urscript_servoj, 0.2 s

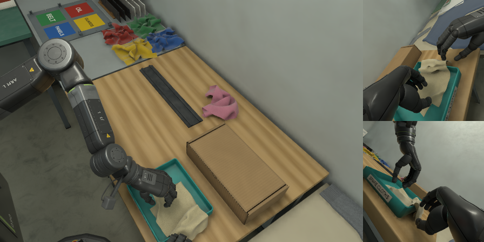R joints -33 65 9 130 143 1 -87, 398 -258 41, 60 36 -72, 62 37 70, 29, tips 14 25 124, 21 69 125, 4 69 125, -13 69 122, -28 72 110. L joints 111 5 -114 107 54 -50 85, 422 -129 59, 6 -5 -100, -79 61 -8, 27, tips 15 -26 125, 21 -67 126, 4 -68 125, -12 -68 122, -27 -70 109. Torso joints 258. Base. Camera 282 -465 841, 36 55 -76, 84 -54 0
servoj([-0.5760, 1.1381, 0.1656, 2.2606, 2.4910, 0.0158, -1.5159]) # right
rq_move(178) # right
set_thumb([0.014, 0.025, 0.124]) # right
set_index([0.021, 0.069, 0.125]) # right
set_middle([0.004, 0.069, 0.125]) # right
set_ring([-0.013, 0.069, 0.122]) # right
set_little([-0.028, 0.072, 0.110]) # right
servoj([1.9452, 0.0834, -1.9950, 1.8700, 0.9409, -0.8682, 1.4920]) # left
rq_move(184) # left
set_thumb([0.015, -0.026, 0.125]) # left
set_index([0.021, -0.067, 0.126]) # left
set_middle([0.004, -0.068, 0.125]) # left
set_ring([-0.012, -0.068, 0.122]) # left
set_little([-0.027, -0.070, 0.109]) # left
set_torso([0.258])
set_base([0.000, 0.000, 0.0000])

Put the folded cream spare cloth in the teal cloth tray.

servoj([-0.5628, 1.1158, 0.1117, 2.2947, 2.4698, 0.1071, -1.5311]) # right
set_thumb([0.015, 0.025, 0.124]) # right
set_index([0.021, 0.068, 0.125]) # right
set_little([-0.028, 0.071, 0.109]) # right
servoj([1.9289, 0.0611, -1.9935, 1.8692, 0.9190, -0.9019, 1.5322]) # left
set_index([0.021, -0.068, 0.126]) # left
set_ring([-0.013, -0.068, 0.122]) # left
set_little([-0.027, -0.071, 0.109]) # left
set_base([0.000, 0.000, -0.0002])
